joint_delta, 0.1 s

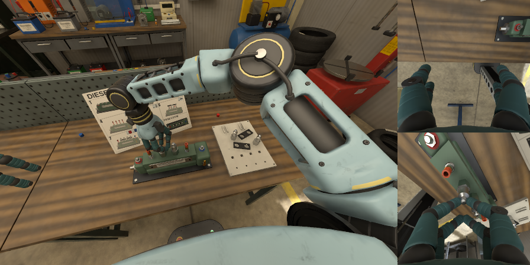R joints 111 -9 -116 71 124 -85 105, 415 56 181, -14 -21 -97, 82 -58 0, 6, tips 18 -11 131, 19 11 130, -19 5 129, -19 -6 129. L joints 119 97 -90 124 -76 116 -59, 315 398 306, 0 0 -100, 0 -100 0, 112, tips 19 66 131, 19 -66 131, -19 -66 131, -19 66 131. Torso joints 783. Base. Head -13 52. Camera 126 -14 597, 61 -14 -78, -22 -98 0

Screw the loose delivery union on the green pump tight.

R507525481504585550821494t501514494i499482492m500486492r500516492 L500499500499500500500500 B500500500
